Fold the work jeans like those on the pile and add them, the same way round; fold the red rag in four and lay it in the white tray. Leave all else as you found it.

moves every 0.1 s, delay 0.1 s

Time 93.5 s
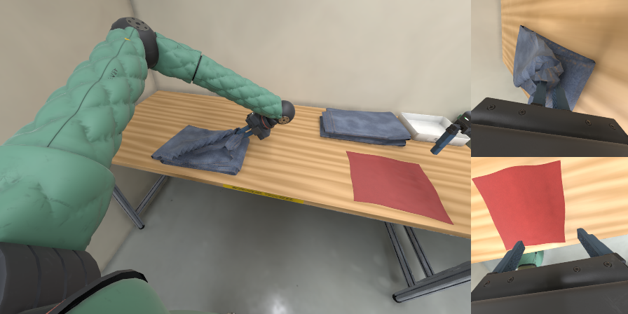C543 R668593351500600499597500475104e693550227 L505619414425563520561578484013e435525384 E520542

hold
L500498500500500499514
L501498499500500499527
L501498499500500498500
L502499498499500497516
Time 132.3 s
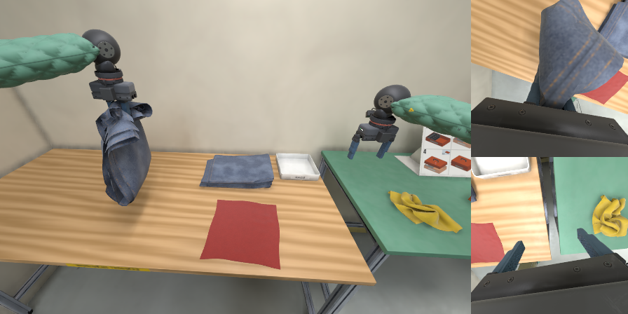C534 R626596393500600499600500505104e686553282 L406562395493600500600507504026e328524299 E503533

hold
hold
hold
hold
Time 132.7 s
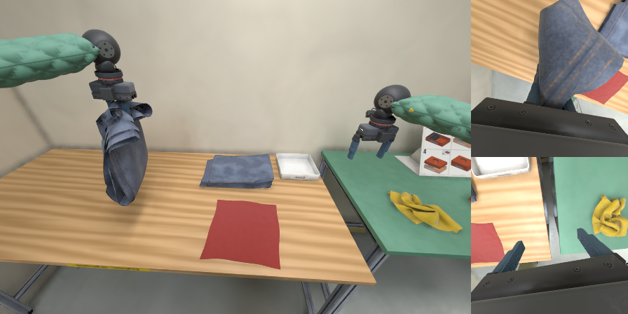C534 R626596393500600499600500505104e686553282 L406562395493600500600507504026e328524299 E503533

hold
hold
hold
hold
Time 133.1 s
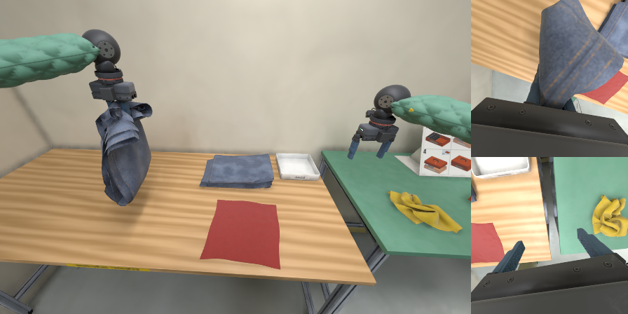C534 R626596393500600499600500505104e686553282 L406562395493600500600507504026e328524299 E503533

hold
hold
hold
hold
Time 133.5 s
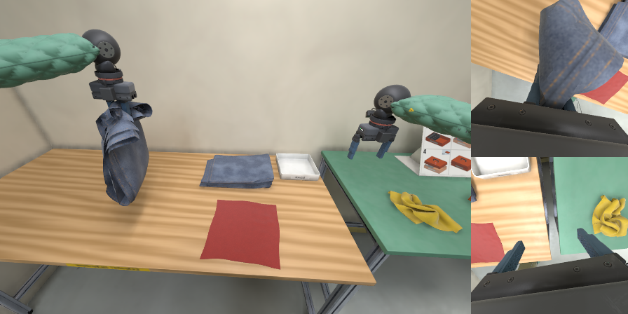C534 R626596393500600499600500505104e686553282 L406562395493600500600507504026e328524299 E503533

hold
hold
hold
hold
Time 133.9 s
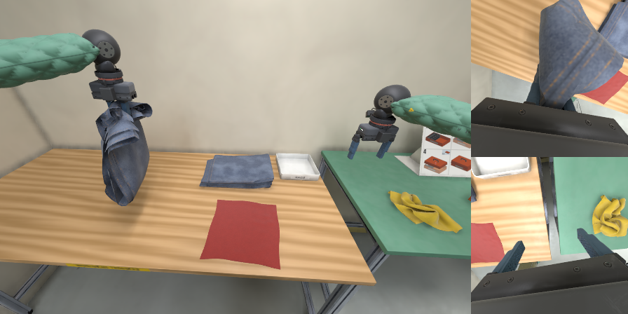C534 R626596393500600499600500505104e686553282 L406562395493600500600507504026e328524299 E503533

hold
hold
hold
hold
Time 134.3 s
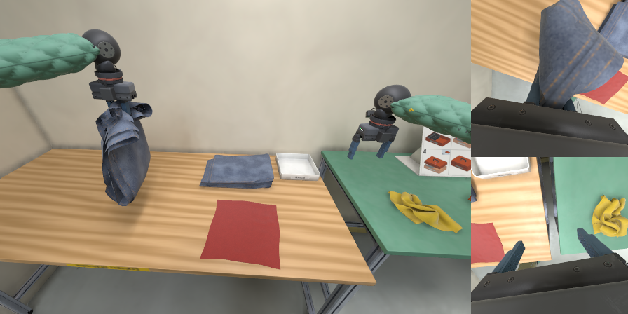C534 R626596393500600499600500505104e686553282 L406562395493600500600507504026e328524299 E503533

hold
hold
hold
L502497499500501500500
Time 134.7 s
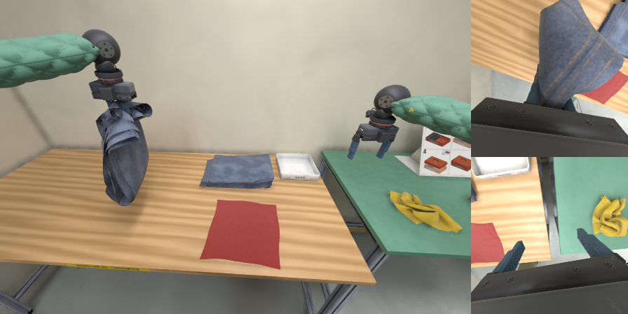C534 R626596393500600499600500505104e686553282 L406562395493600500600507504026e328524299 E503533

L503497500500503500500
L505497501500505500500
L507496502500506500500
L508496503499507500500
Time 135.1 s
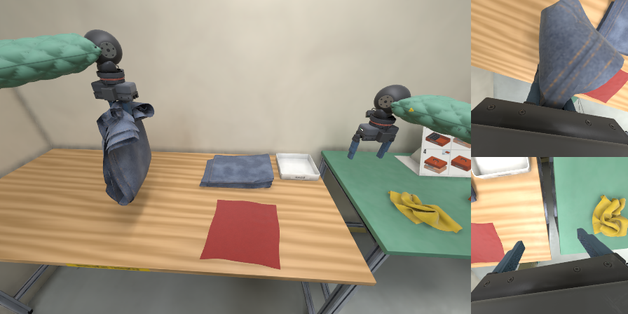C534 R626596393500600499600500505104e686553282 L407562396493600501600507500026e328524300 E503533

L510496503499508500500
L511497504500510500500
L512497505500511499500
L514497505500512499500
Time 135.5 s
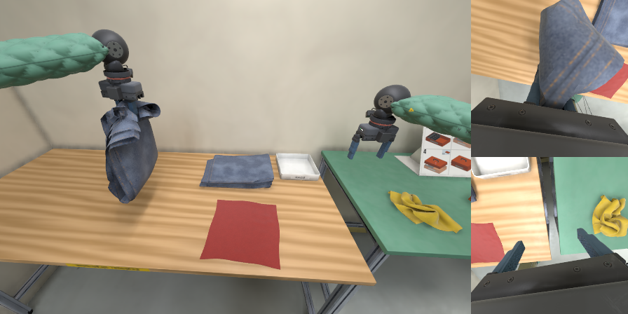C534 R626596393500600499600500505104e686553282 L411562398493600501599507487027e331523303 E503533

L516496506500513500500
L518496507500515500500e515494519
L519496508499516500500e516494520
L522497508499517500500e517495521
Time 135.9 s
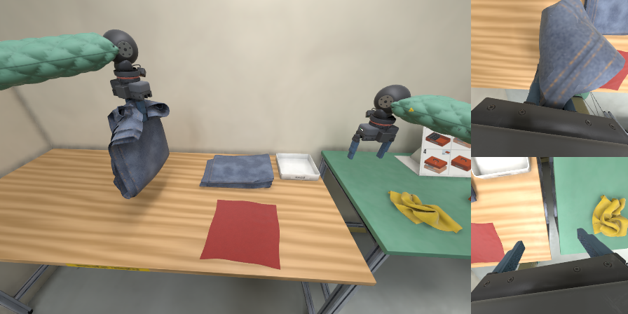C534 R626596393500600499600500505104e686553282 L418562401494600502595506469027e334522308 E503533

L523497508500517499500e518496522
L524497509500518499500e519497523
L524496510500518500500e520497523
L525497510500519500500e522498525
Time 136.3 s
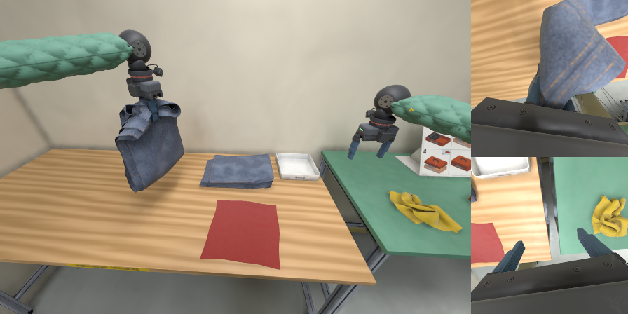C534 R625596393500600499600500505104e686553282 L428562405496600502584505446026e339520314 E503533

L525496509500518500492e521498523
L525496509500518499500e521499523
L526497509500518499500e523499524
L526497510500519500500e524499524
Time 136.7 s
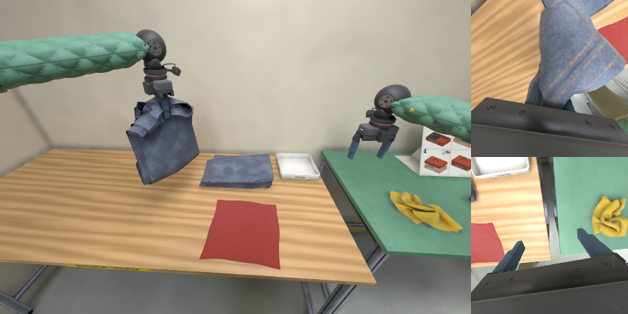C534 R625596393500600499600500505104e686553282 L438561410497600503567504426024e346519321 E503533

L526496510500518500500e525499524
L527496510500518500493e525499523
L528497510500519500500e527502525
L528497510500519500500e529501525
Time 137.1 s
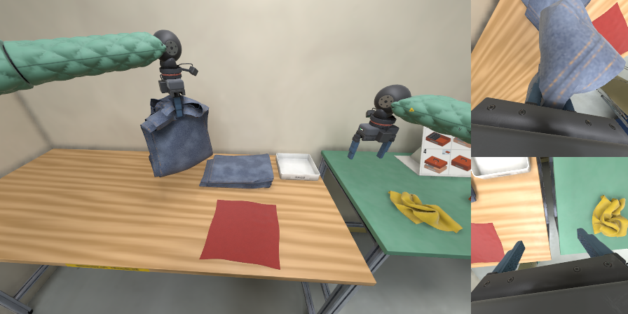C534 R625596393500600499600500505104e686553282 L450561414498600503546503411023e354518328 E503533

L528497510500518500500e529501524
L530496510500518500500e531500524
L530497510500519500500e532501524
L530497511500519500500e532502523
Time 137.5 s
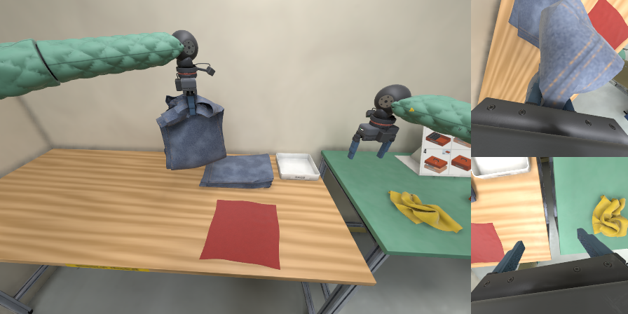C534 R625596393500600499600500505104e686553282 L462561419499600502521502402023e363518336 E503533

L531497511500519500500e534504524
L531496511500518500500e535504523
L532496510500519500500e536503522
L532496510500519500500e537504522
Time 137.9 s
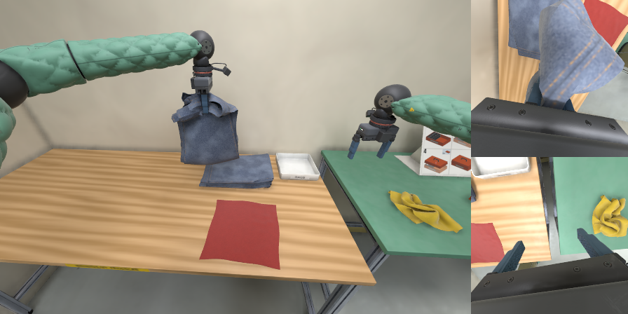C534 R625596393500600499600500505104e685553282 L475561424499600501495501400023e374518344 E503533

L531496510500519500500e537505521
L530497510500519500500e537506520
L531497510500519500500e538506519
L531497509500519500500e538507518
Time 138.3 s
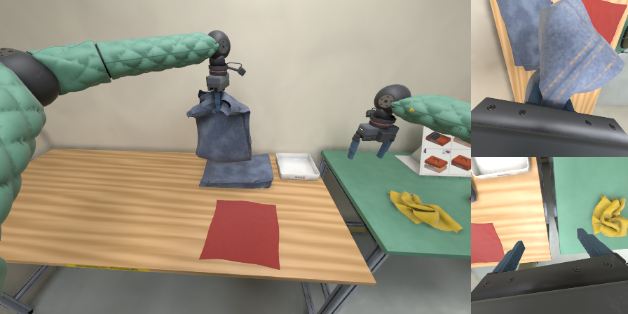C534 R625596393500600499600500505104e685553282 L488562429499600500468500405023e386518350 E503533

L529496509500519500500e538506516
L529496509500519500500e538507515
L529496508501519500500e539506515
L529497508501518500500e538506513
